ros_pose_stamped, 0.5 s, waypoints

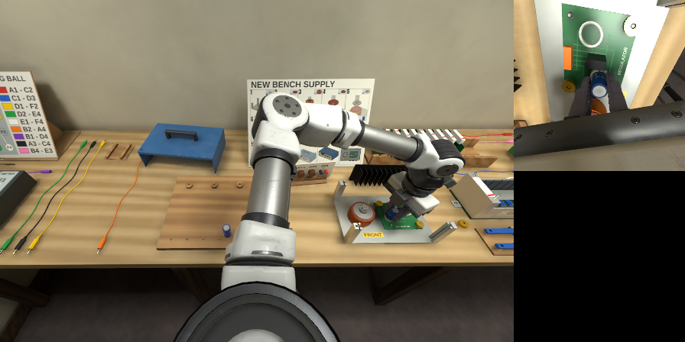R 589 -393 47, 0 0 -100, -93 -37 0, 21. Base. Head 0 48. Camera 249 0 610, 67 0 -74, 0 -100 0
pose: {position: {x: 0.5886, y: -0.3931, z: 0.0472}, orientation: {x: 0.828, y: -0.561, z: -0.001, w: 0.000}}
gripper: {position: 0.0206}
base: {forward: 0.0000, left: 0.0000, turn_left: 0.000}
head: {pan: -0.001, tilt: 0.839}

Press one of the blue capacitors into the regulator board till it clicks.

pose: {position: {x: 0.5889, y: -0.3932, z: 0.0473}, orientation: {x: 0.829, y: -0.559, z: 0.000, w: 0.000}}
gripper: {position: 0.0329}
base: {forward: 0.0000, left: 0.0001, turn_left: 0.000}
